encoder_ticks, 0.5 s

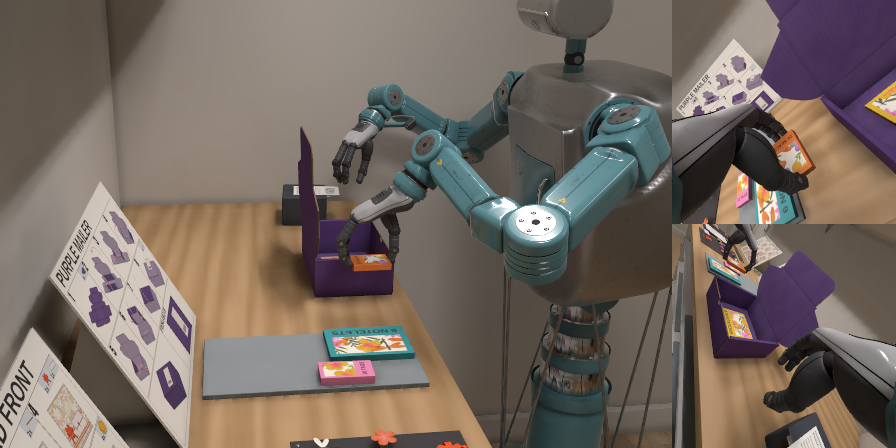R joints 12 54 13 121 80 -73 -19, 448 -318 143, 16 14 -98, 73 65 21, 46, tips 15 16 124, 21 77 126, 4 77 125. L joints 69 37 -65 123 35 -97 71, 495 136 120, 2 0 -100, -100 -3 -2, 64, tips 15 -7 124, 21 -86 126, 4 -86 126. Torso joints 275. Base. Camera 763 1417 627, -15 -93 -32, -99 15 2
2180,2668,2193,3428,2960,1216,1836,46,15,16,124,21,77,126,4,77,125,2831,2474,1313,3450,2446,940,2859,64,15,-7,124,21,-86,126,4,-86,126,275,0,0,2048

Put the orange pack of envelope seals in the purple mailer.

2179,2668,2193,3428,2960,1216,1836,46,15,17,124,21,78,125,5,77,125,2877,2225,1237,3310,2396,871,2933,49,16,-23,124,21,-75,125,4,-80,125,275,0,0,2048
